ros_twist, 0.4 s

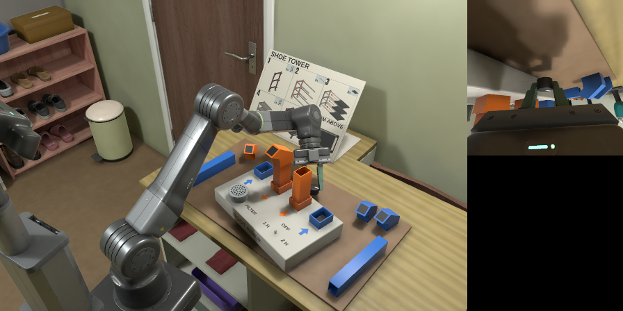R 556 -304 59, -59 -41 -70, 57 -82 0, 30. Base. Camera -361 -626 956, 65 44 -62, 53 -85 -5

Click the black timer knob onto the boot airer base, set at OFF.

twist: {linear: {x: -0.026, y: -0.010, z: 0.248}, angular: {x: 0.01, y: 0.00, z: 0.41}}
gripper: {position: 0.021}
cmd_vel: {linear: {x: 0.000, y: 0.000}, angular: {z: 0.000}}
